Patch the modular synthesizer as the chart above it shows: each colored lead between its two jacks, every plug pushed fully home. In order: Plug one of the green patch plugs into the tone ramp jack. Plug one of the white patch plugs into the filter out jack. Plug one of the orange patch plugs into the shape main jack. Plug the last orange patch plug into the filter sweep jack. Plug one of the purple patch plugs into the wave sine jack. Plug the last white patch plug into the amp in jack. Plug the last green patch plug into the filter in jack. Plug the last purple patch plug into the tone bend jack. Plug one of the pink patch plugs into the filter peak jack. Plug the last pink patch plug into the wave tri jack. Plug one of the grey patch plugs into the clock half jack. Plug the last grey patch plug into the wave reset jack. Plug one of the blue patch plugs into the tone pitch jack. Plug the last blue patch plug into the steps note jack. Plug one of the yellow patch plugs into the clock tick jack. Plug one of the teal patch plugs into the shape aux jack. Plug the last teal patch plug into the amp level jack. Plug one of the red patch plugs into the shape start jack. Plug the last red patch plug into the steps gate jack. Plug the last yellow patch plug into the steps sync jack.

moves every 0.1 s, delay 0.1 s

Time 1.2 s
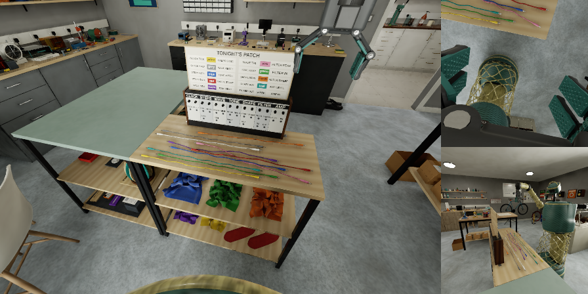C541 R560539362500600499594500466112e620475258 E521540

hold
B501500503
B502500511
B504500523
R498500502 B506500534
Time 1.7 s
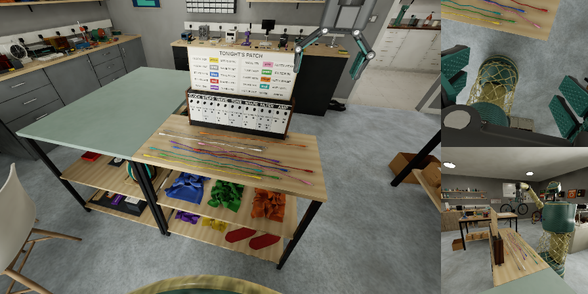C541 R560539362500600500594500466112e620475258 E521540

B508500545
B510501554
B512501562
R498500501 B513501568
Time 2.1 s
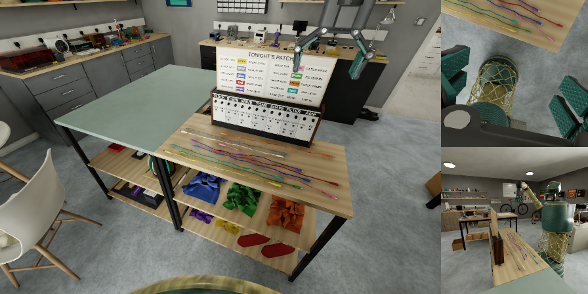C541 R560539362500600499594500466112e620475258 E521540

B514501574
R498500500 B514501577
B515501579
B515501579
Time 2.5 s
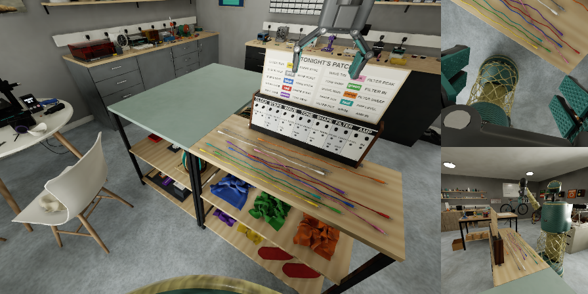C541 R559539362500600499594500466112e620475258 E521540

B514501578
B514501574
B513501569
B512501562
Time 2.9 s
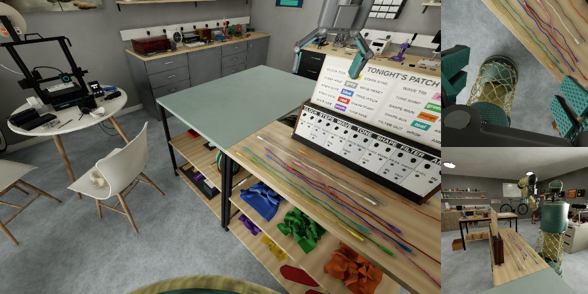C541 R559539362500600499594500466112e620475258 E521540

B510501554
B508501545
B506501535
R501499498 B505500524
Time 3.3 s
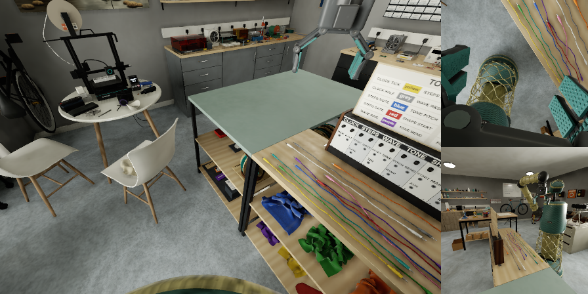C541 R559539362500600499594500466112e620475258 E521540

B503500512
R502500499
hold
hold
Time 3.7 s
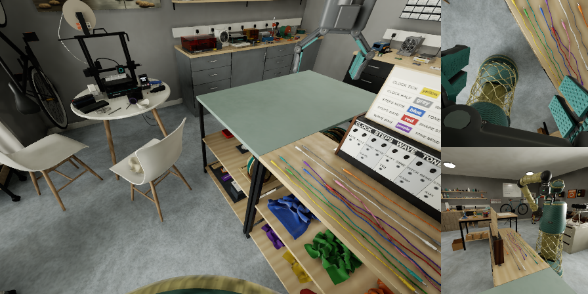C541 R560539362500600499594500466112e620475258 E521540

hold
hold
hold
hold
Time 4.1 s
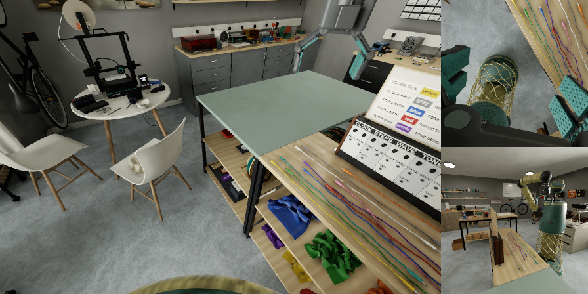C541 R560539362500600499594500466112e620475258 E521540

E491500
E468500
E435500
E402500
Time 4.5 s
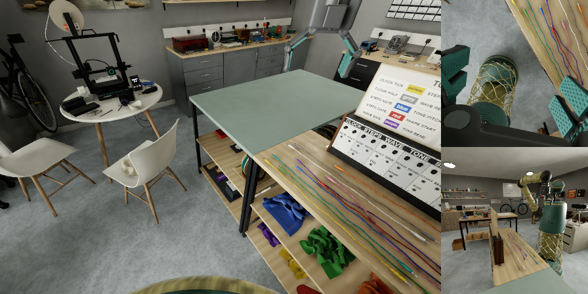C541 R545539368500600499597500476112e616475271 E514540

E376500
E362500
E362500
E377500
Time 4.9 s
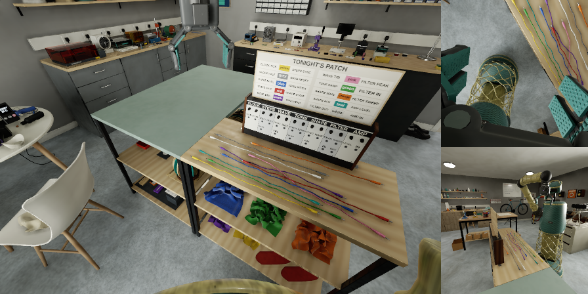C541 R465539370500600499595500531112e577475325 E483540

E404500
E440500
hold
hold
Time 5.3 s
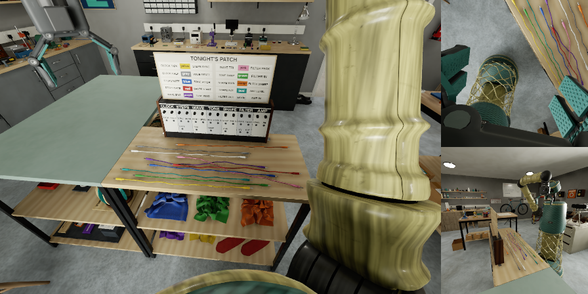C541 R421539351500600500580500560112e541475345 E464540

hold
hold
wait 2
R499517504500499500460
R497536509500497500460
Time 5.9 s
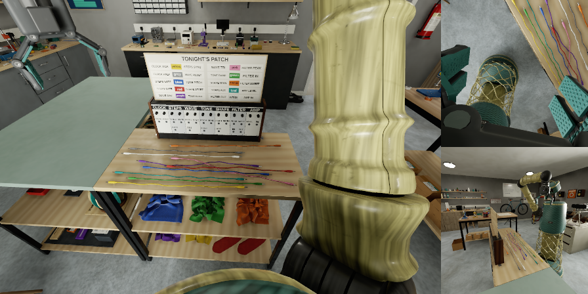C541 R419540350500600500579500561112e540476346 E463540

R496551514500493500460e494517521
R495558516501489500460e493522526
R496561516501485501460e492525527
R496560516501483501471e491527527
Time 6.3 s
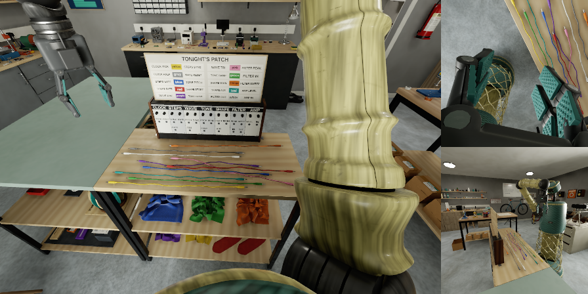C541 R418563356501600500571499570046e536485355 E463540

R495560516501482501500e490528527
R495561516500481501500e489529526
R496562516500481501500e489530525
R496561516501481501500e489532524
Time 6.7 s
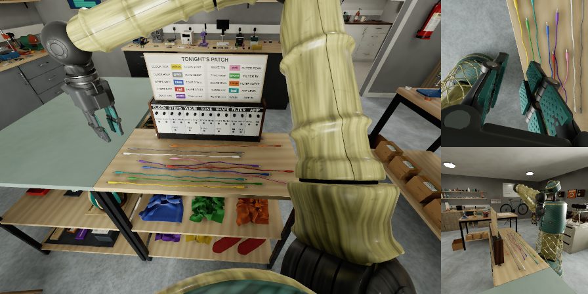C541 R416589363499600500549500587028e531497367 E463540

R496560516501481501500e488533523
R496560516501482501500e488534522
R496560516501482501500e487534520
R496560516500483501500e487535519
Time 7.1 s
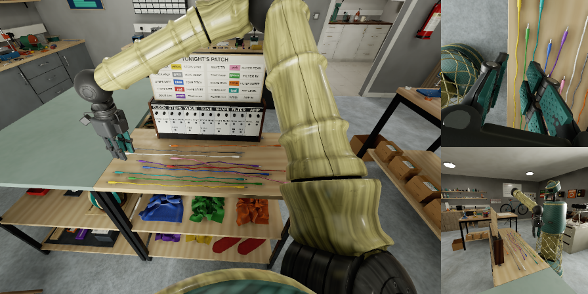C541 R414615370498600500523500597028e525512376 E463540

R496557515500487501500e487533516
R496551514501491501500e487529513
R497541511501495501500e489524510
R498531508
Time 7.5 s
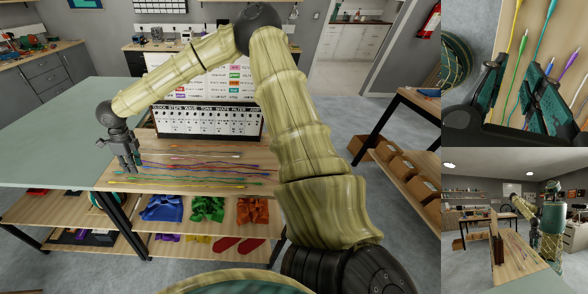C541 R412639376497600500505500600028e520525382 E463540

R499517505
R499506501
hold
hold
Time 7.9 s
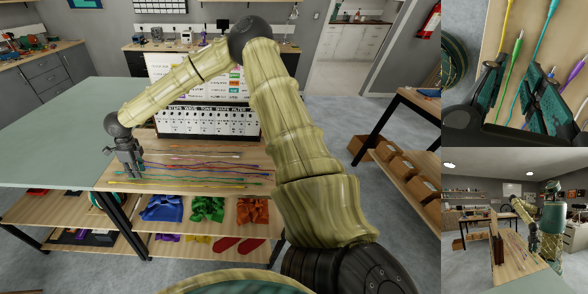C541 R412645378497600500505500600028e518527383 E463540

hold
hold
R500507499500499500489
R499515498
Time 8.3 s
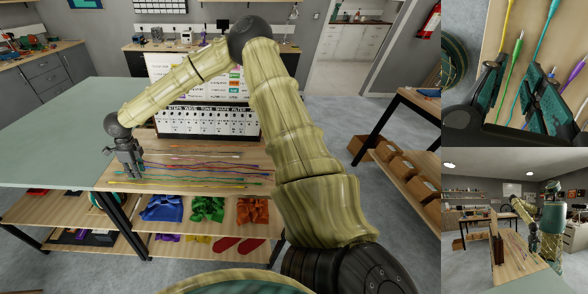C541 R412646378497600500505500600028e518527383 E463540

R499519499
R500517500e495510503
R501511499e498508503
R500506499
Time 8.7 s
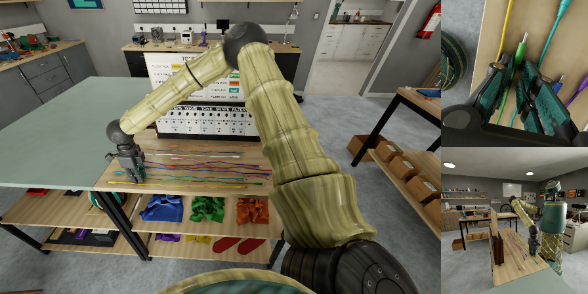C541 R412653378497600500504500600017e516531384 E463540

hold
R500505500
hold
hold
R500505500500500500491
